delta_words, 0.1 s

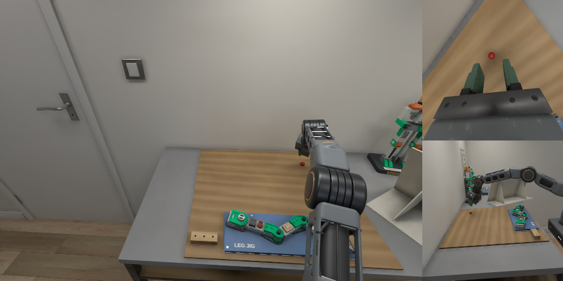R 428 526 662, 28 89 35, 78 0 -62, 39. Base. Camera 622, 0 57 82, 100 0 0

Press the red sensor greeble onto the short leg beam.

R right 13 down 21 away 24 ccw 2 B500500500
